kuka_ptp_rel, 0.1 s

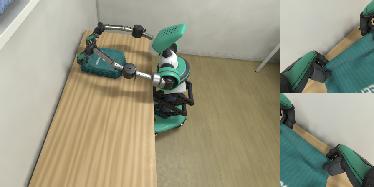R joints 119 22 -86 47 82 -67 24, 783 -153 92, -5 7 -100, 100 8 -5, 13, tips 15 33 124, 21 62 127, 4 61 125, -13 61 122, -28 61 109. L joints 116 3 -74 31 71 -70 23, 786 44 92, -7 -8 -99, -99 12 6, 15, tips 16 -33 124, 21 -62 126, 4 -62 125, -12 -62 121, -28 -63 109. Torso joints 93. Base. Camera 335 1116 1134, -3 -62 -79, -99 -9 11

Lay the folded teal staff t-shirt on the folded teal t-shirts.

R: PTP_REL {A1 -0.02, A2 -0.46, A3 0.10, A4 -0.89, A5 0.09, A6 0.03, A7 -0.47}
R: GRIP(20.1)
R: SET_thumb({thumb_x -0.1, thumb_y 2.1, thumb_z 0.3})
R: SET_index({index_x 0.0, index_y -2.7, index_z 0.9})
R: SET_middle({middle_x -0.1, middle_y -2.4, middle_z 0.4})
R: SET_ring({ring_x 0.2, ring_y -1.9, ring_z 0.4})
R: SET_little({little_x -0.5, little_y 1.7, little_z 0.6})
L: PTP_REL {A1 -0.10, A2 -0.14, A3 0.07, A4 -0.30, A5 -0.08, A6 0.54, A7 -0.14}
L: GRIP(24.5)
L: SET_thumb({thumb_x -0.2, thumb_y -1.4, thumb_z 0.4})
L: SET_index({index_x -0.8, index_y 1.4, index_z 0.2})
L: SET_middle({middle_x 0.0, middle_y 1.3, middle_z 0.1})
L: SET_ring({ring_x 0.0, ring_y 1.0, ring_z 0.0})
L: SET_little({little_x 0.0, little_y 1.1, little_z 0.0})
